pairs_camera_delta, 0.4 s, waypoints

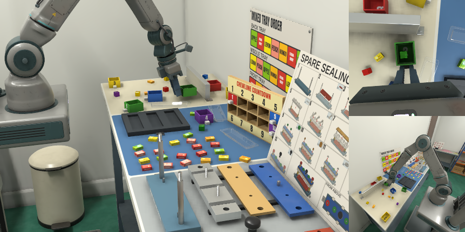R 11 -89 1705, 27 86 42, 35 32 -88, 13. Base. Camera 558, -3 -93 -36

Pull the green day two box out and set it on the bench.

position x=+0 y=+16 z=+6 rotation rx=+0.0 ry=+0.0 rz=-0.1 grip=-6 | base forward=+0 left=+0 turn_left=+0.0
